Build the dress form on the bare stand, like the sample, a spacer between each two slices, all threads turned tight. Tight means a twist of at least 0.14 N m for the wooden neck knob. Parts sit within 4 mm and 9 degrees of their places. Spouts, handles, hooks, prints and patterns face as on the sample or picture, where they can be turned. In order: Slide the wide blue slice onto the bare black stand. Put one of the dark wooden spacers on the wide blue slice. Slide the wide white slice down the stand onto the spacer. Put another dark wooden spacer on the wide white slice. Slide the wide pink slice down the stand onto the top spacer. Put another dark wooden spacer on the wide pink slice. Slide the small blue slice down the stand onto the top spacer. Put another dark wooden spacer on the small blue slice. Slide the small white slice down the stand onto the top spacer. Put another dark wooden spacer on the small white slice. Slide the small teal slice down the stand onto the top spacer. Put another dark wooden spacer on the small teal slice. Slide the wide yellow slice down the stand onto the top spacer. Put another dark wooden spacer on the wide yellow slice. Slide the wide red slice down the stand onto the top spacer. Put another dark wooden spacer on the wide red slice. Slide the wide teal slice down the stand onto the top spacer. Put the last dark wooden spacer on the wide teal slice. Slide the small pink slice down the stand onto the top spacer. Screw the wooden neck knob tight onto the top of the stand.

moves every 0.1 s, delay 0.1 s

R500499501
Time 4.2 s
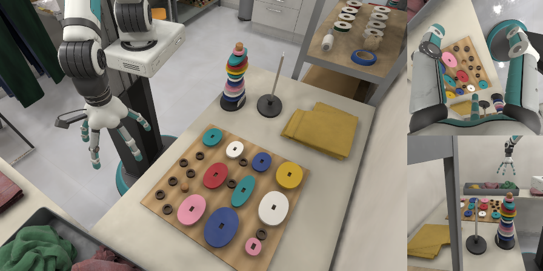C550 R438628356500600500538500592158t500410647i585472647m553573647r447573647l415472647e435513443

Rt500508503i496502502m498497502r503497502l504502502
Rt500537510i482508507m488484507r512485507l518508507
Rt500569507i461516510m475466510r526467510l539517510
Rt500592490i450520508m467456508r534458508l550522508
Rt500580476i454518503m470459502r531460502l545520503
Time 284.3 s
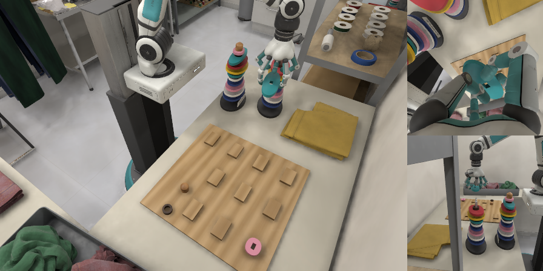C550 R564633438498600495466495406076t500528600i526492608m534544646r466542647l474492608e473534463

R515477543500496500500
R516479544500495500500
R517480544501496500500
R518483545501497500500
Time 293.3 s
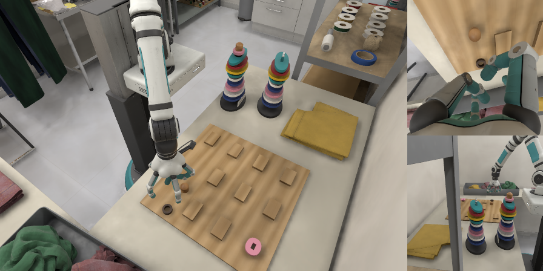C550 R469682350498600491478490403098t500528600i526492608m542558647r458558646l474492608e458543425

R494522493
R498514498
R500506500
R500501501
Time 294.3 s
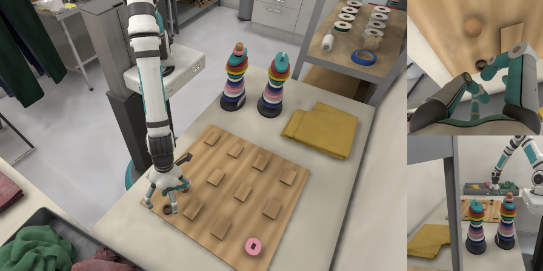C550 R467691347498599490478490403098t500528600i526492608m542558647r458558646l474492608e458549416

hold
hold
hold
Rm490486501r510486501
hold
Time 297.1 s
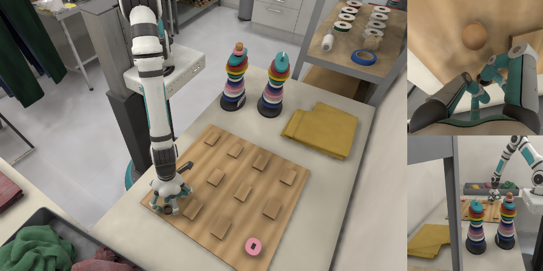C550 R467704347498599490478490403063t500528600i526492608m526536647r473537647l474492608e460556409

Rm494493501r506491500
Rm494492500r506491499
Rm493491499r508491498
Rr510491497
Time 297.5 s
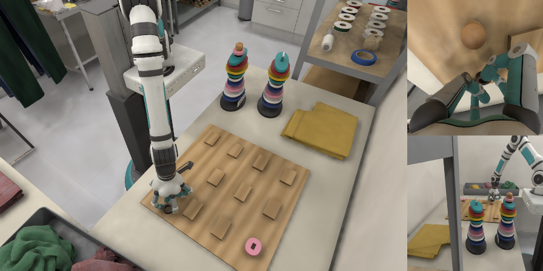C550 R467703347498599489478489403053t500528600i526492608m524532649r478528648l474492608e460556409

Rr512493497
Rr515495496
Rr515499496
Rr513502497
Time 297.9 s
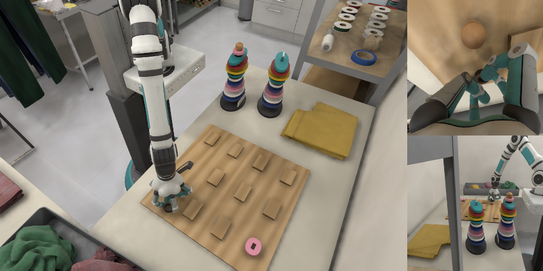C550 R467703347498599489478489403046t500528600i526492608m525528649r481520646l474492608e460556409

R500500502r510506498
R500495502r508509499
R500489501r506511499
R500481501r506511499
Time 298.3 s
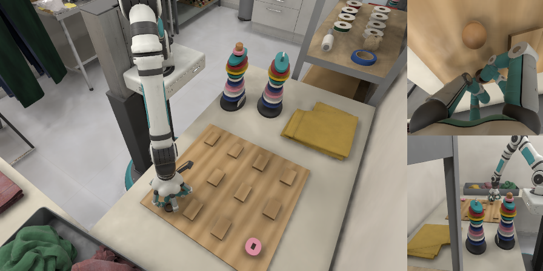C550 R467703347498599490478489403048t500528600i526492608m527528649r483524646l474492608e460555409

R501475504
R507467511
R514461518
R520460526
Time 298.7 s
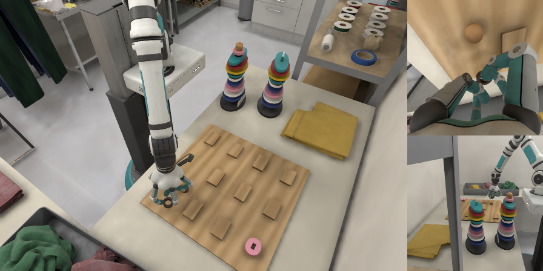C550 R468692349498599490478489403053t500528600i526492608m525525649r481536647l474492608e459549417

R524464532
R527468535500500500500
R528471536
R528473537500500500500
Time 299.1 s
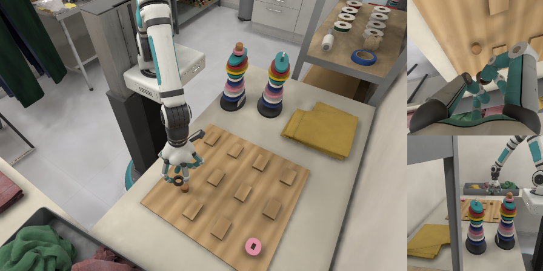C550 R479676362497599489478489403053t500528600i526492608m524524648r481536647l474492608e461539435

R529474537
R530475538500500500500
R530476538
R529477538
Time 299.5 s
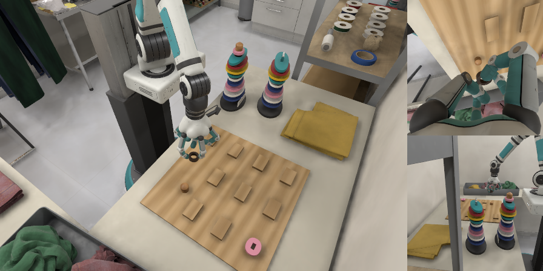C550 R492664379497599488478488403053t500528600i526492608m524524648r481537647l474492608e459533452

R530477538500500499500
R530477538
R530477538500500500500
R531478538
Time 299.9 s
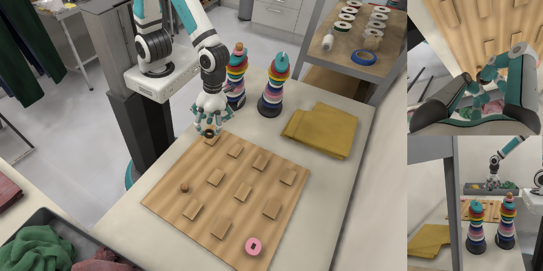C550 R506654396497599487478487403053t500528600i526492608m524524648r481537647l474492608e454531465

R531478538
R531478538
R531478538
R532479538500500500500
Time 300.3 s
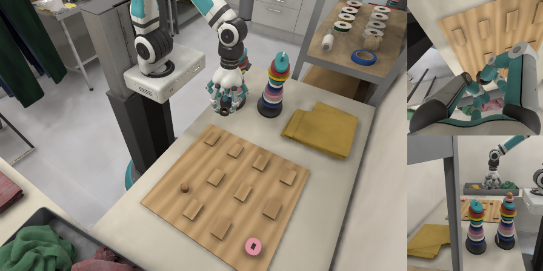C550 R519644413497599486478486403053t500528600i526492608m524524648r481537647l474492608e449531470

R532479538
R532480538
R532481538
R533481538500499499500
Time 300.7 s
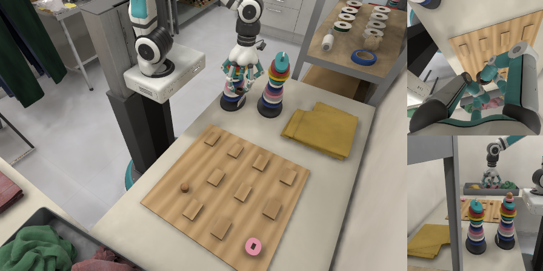C550 R534635430496599486478485404053t500528600i526492608m524524648r481537647l474492608e449531470

R533481538
R533482537500500500500
R533483537
R534485538
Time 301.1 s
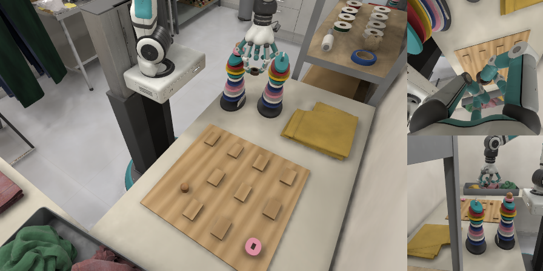C550 R548627447496599485479484404053t500528600i526492608m524524648r481537647l474492608e455531469

R534486538
R535488537
R536490537500500500500
R537494536
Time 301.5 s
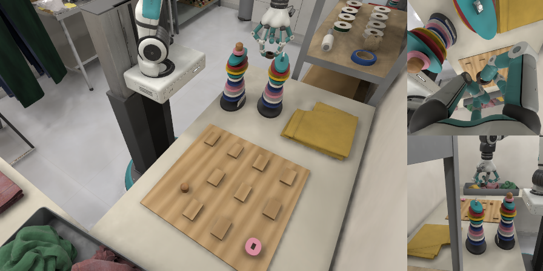C550 R564621464496599485479484404053t500528600i526492608m524524648r481537647l474492608e468533470

R536499535
R530507529
R523513521
R513515511
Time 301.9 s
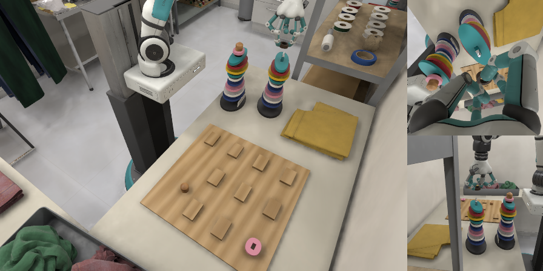C550 R580621479495599484479483404053t500528600i526492608m524524648r481537647l474492608e484538475

R504513503
R498507500
R497501499500500499500
hold
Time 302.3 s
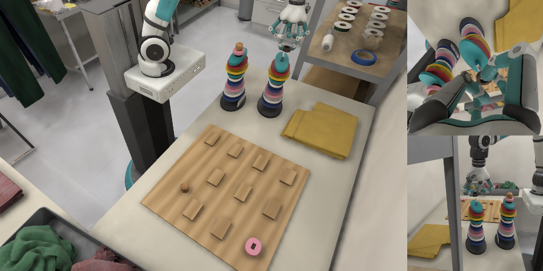C550 R584627482496599484479484404053t500528600i526492608m524524648r481537647l474492608e489540476

hold
hold
hold
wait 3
R498499499
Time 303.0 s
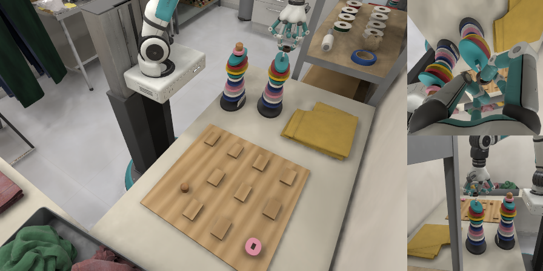C550 R584627482496599484479484404053t500528600i526492608m524524648r481537647l474492608e489540476

hold
hold
hold
R497499500501500499500
R497499501501500498500
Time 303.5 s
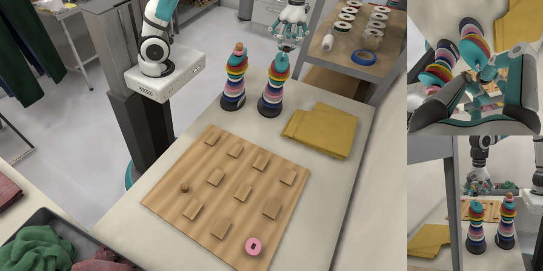C550 R584627482496599484479484404053t500528600i526492608m524524648r481537647l474492608e489540476

R497500501501500497500
R497501502502500497500
R498500501502500497500
R498500501502500497500
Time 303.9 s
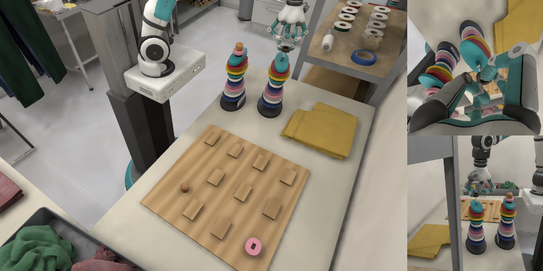C550 R584627483500599487478487403053t500528600i526492608m524524648r481537647l474492608e486539475

R497501501502500497500
R497502501501500497500
R498504501501500498500
R499507501
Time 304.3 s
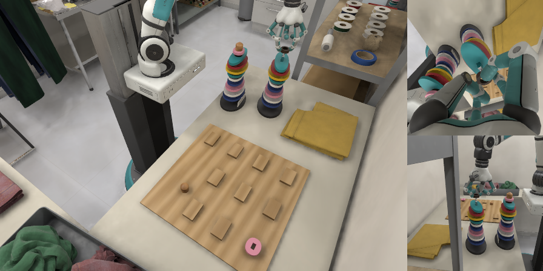C550 R583628483504599489477490403053t500528600i526492608m524524648r481537647l474492608e484538475

R498509500
R498509500500500499500
R499508500
R498508500
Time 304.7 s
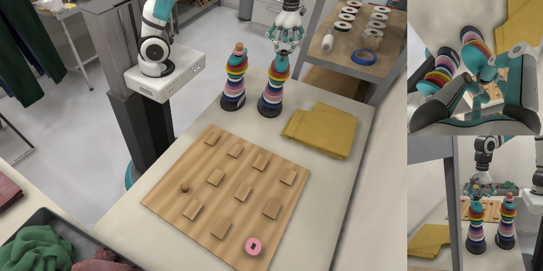C550 R583632484505599489477491403053t500528600i526492608m524524648r481537647l474492608e484538475

R498510499
R499510499
R499509499
R498507500
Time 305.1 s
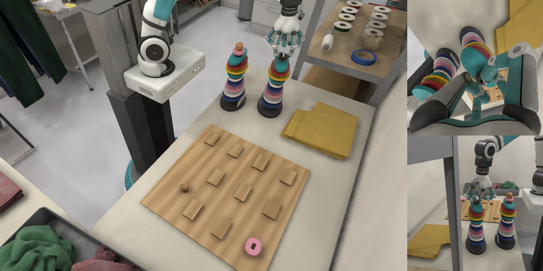C550 R583637484506599489477491403053t500528600i526492608m524523648r481537647l474492608e485539475

R498503500
hold
hold
Rm507510501r491512501
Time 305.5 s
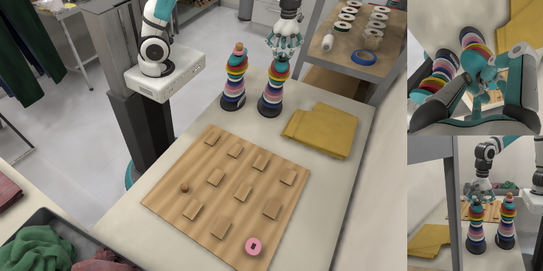C550 R583639484506599489477491403053t500528600i526492608m524523648r481537647l474492608e486539475

Rm508512502r490514502
Rm509513502r490514502
Rm509511501r489514500
Rm507509499r492510498
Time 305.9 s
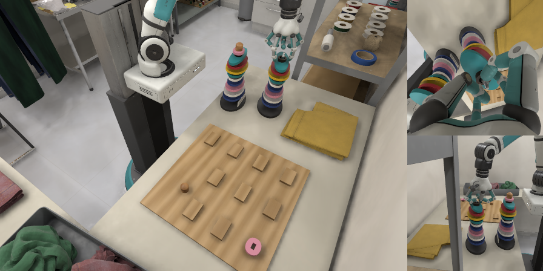C550 R583639484506599489477491403070t500528600i526492608m531533650r473549649l474492608e486539475

Rm503508498r494502498
Rm501508497r497496499
Rm500508498r498494499
hold
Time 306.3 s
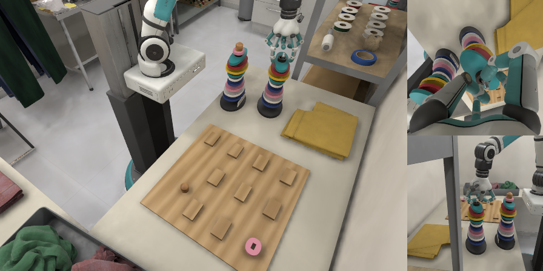C550 R583639484506599489477491403083t500528600i526492608m536543649r465554647l474492608e486539475

Rm500504499r499497500
hold
hold
R499494501
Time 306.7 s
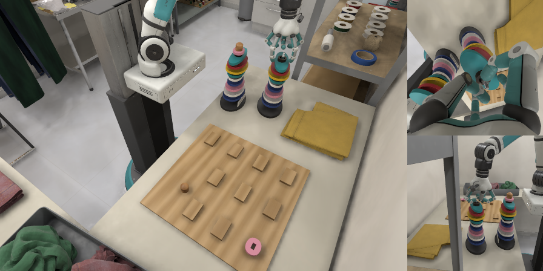C550 R583639484506599489477491403084t500528600i526492608m536549647r464550647l474492608e486539475

R499487502
R498480500
R498474495
R495470482
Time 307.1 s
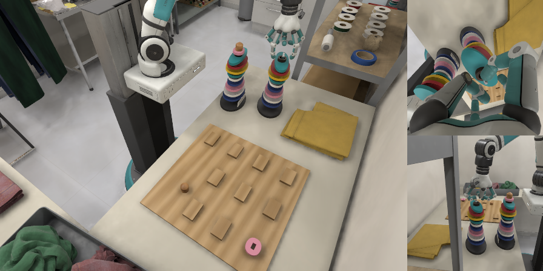C550 R583634484506599489477491403084t500528600i526492608m536549647r464549647l474492608e484538475

R492470469500501500500
R490478458500502501500
R489488452500502501500
R488498449500503501500
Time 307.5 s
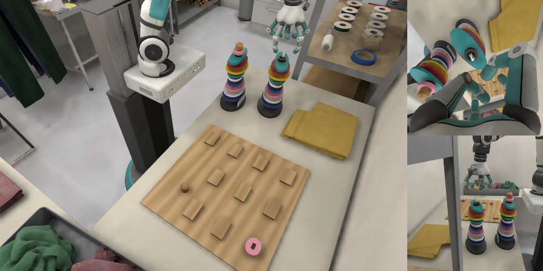C550 R581623472505599490476491403084t500528600i526492608m536549647r464549647l474492608e479536471

R488504449500503501500
R488507450500503500500
R488509450500504500500
R487511450500504501500
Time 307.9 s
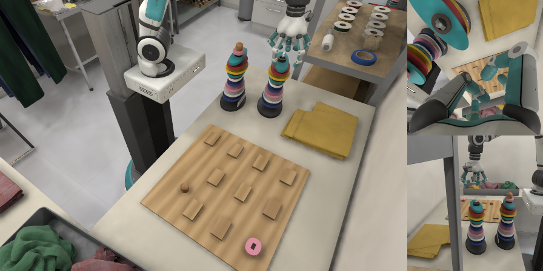C550 R576624449504599490472492404084t500528600i526492608m536549647r464549647l474492608e475535467

R487512451500503501500
R488513451500503500500
R488514451500504500500
R487515452500504500500
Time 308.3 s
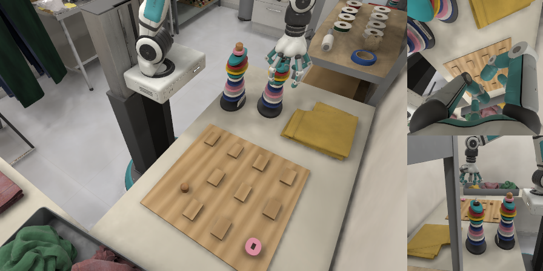C550 R571630427502600491467492406084t500528600i526492608m536549647r464549647l474492608e476536461

R487514452500503501500
R487515451500503501500
R488515451500503500500
R487515452500504500500
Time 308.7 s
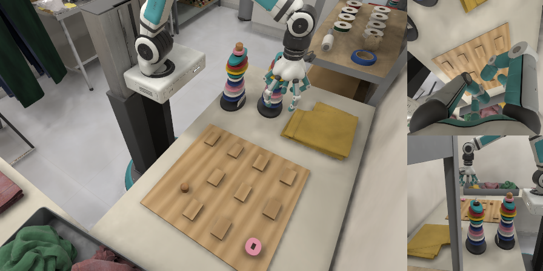C550 R566637406501600492462493408084t500528600i526492608m536549647r464549647l474492608e480538454

R486516453500504500500
R487517453500503500500
R487517452500503501500
R487517452500503501500
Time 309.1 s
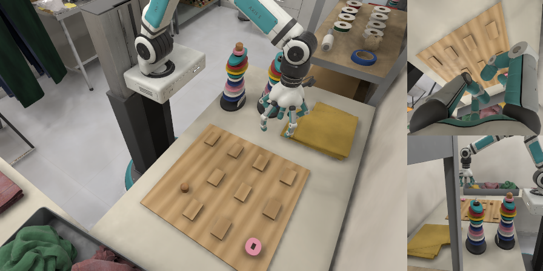C550 R560644385500600493457494410084t500528600i526492608m536549647r464549647l474492608e484542444

R488518453500503500500
R488518454500504500500
R487519454500504500500
R487520454500503500500
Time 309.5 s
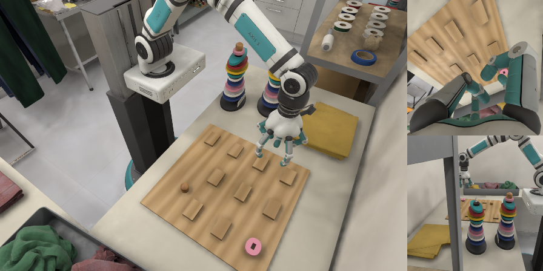C550 R555653363499600494452495412084t500528600i526492608m536549647r464549647l474492608e489549432

R487521454500503500500
R488522455499503500500
R488523456499503501500
R488524457500503501500
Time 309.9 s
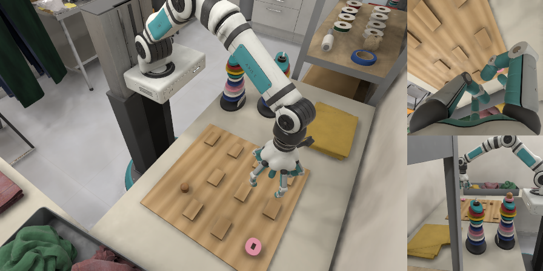C550 R550662343498600495448495415084t500528600i526492608m536549647r464549647l474492608e491560419

R489527458500503500500
R490530460
R490531464499501500500
R492531473499501500500
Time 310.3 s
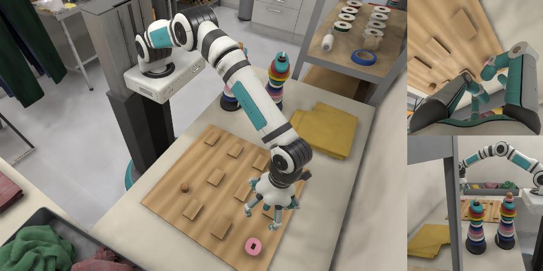C550 R545675324497600496445495417084t500528600i526492608m536549647r464549647l474492608e493576405

R495529482
R497521490
R498514497
R499506500
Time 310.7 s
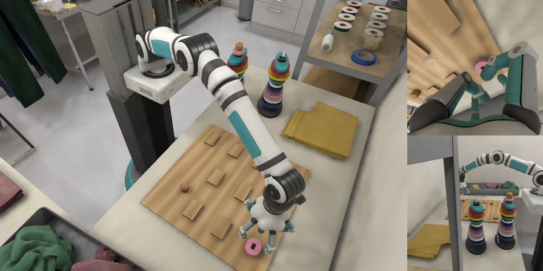C550 R542688314497600496444495417084t500528600i526492608m536549647r464549647l474492608e494589399

hold
R500499501
hold
hold
hold
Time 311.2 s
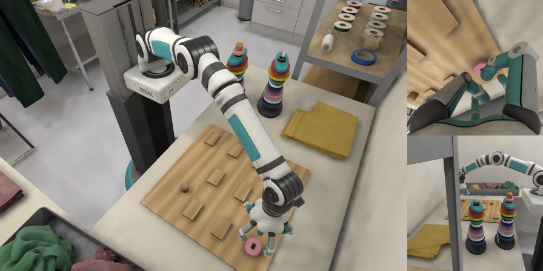C550 R542690314497600495444494417084t500528600i526492608m536549647r464549647l474492608e494590398

hold
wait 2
R500499502
hold
hold
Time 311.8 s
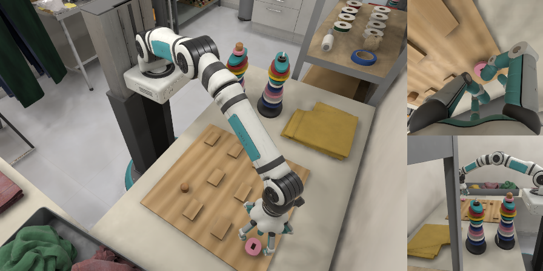C550 R542690314497600495444494417084t500528600i526492608m536549647r464549647l474492608e494590398

hold
R500504501
R500510501
R499516501
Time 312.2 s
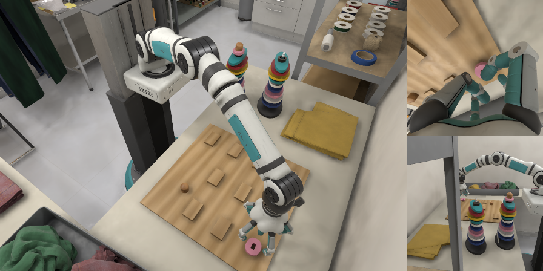C550 R543691315497600495444495417084t500528600i526492608m536549647r464549647l474492608e494591398

R499519501
R499518501
R500513501
R500509501
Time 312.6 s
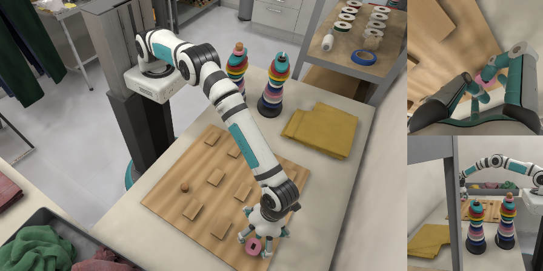C550 R543699314497600496444494417084t500528600i526492608m536549647r464549647l474492608e495595397

R499507501
R499503501
hold
hold
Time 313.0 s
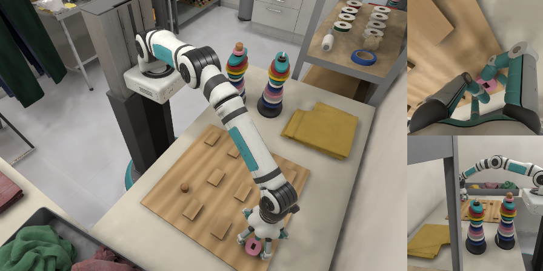C550 R543702315497600495444494417084t500528600i526492608m536549647r464549647l474492608e495597397

Rm492489500r508489500
hold
hold
Rm496495499r504494499
Rm494494499r507494498
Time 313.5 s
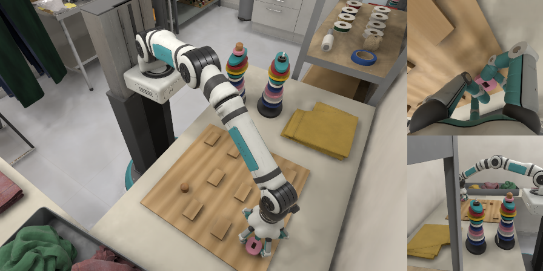C550 R543702315497600495444494417070t500528600i526492608m530540647r469540647l474492608e495597397

Rm491494498r509493498
Rm489494498r511494497
Rm487496498r513496498
Rm486498498r515499498
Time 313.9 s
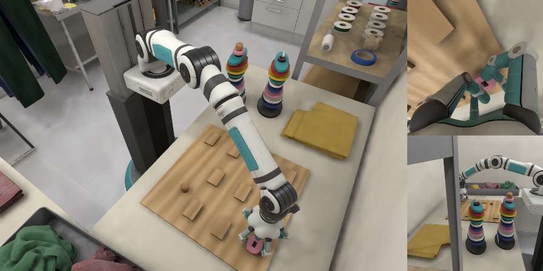C550 R543702315497600495444494417064t500528600i526492608m530536646r471535646l474492608e495597397

Rm485499498r514500499
hold
hold
R499493501
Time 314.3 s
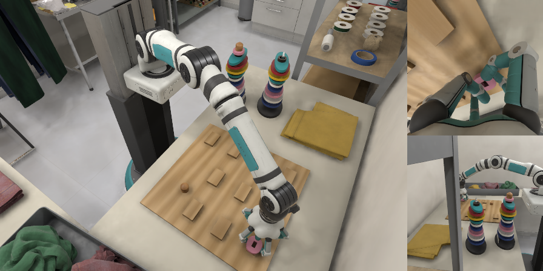C550 R543702315497600495444494417065t500528600i526492608m529537647r470537647l474492608e495597397

R499486501
R500479501
R500474504
R501467513
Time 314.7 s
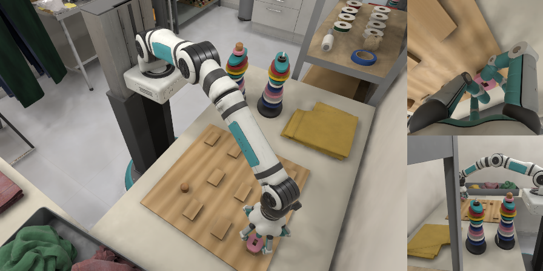C550 R543695315497600495444494417066t500528600i526492608m529537647r470537647l474492608e495594397

R503461523
R505459532
R506462538501499500500
R507466542501498500500
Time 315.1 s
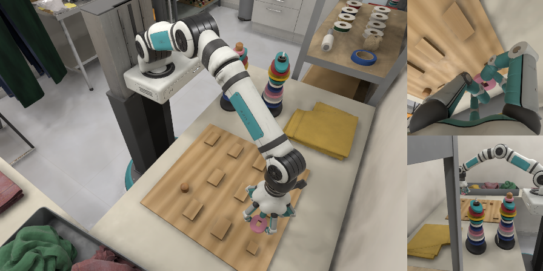C550 R545679326497600495445494417066t500528600i526492608m529537647r470537647l474492608e494578405

R506469544
R507470546501498500500
R508472546501497500500
R508474547500496500500
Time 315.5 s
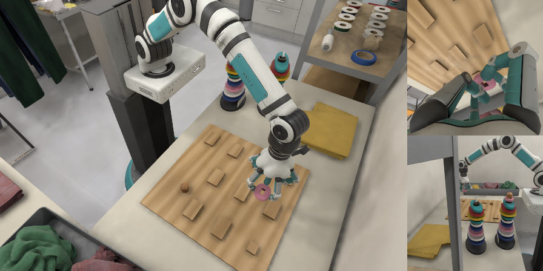C550 R548666345498600495447495415066t500528600i526492608m529537647r470537647l474492608e491561418

R508474547500496500500
R508475547501497501500
R508476548501497501500
R509477548501496500500
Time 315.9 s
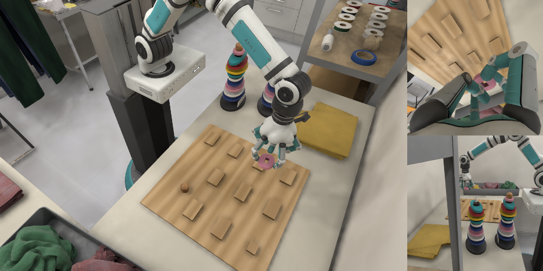C550 R552655366497600495452494413066t500528600i526492608m529537647r470537647l474492608e488549432

R509477548501496500500
R509477548501497500500
R509478548501497500500
R509479548501497500500
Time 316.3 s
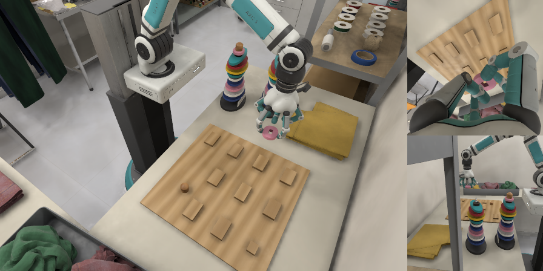C550 R557645388498600495457494410066t500528600i526492608m529537647r470537647l474492608e483542444

R510479548501497500500
R510479548501496500500
R510480548501496500500
R511481548500497500500
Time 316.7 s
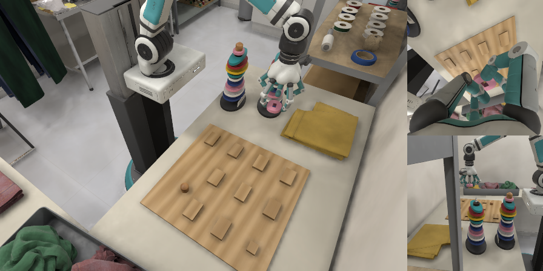C550 R562636410498600495462495408066t500528600i526492608m529537647r470537647l474492608e479537454

R511481548500497499500
R511481549501497500500
R511482549501497500500
R512483549501496500500
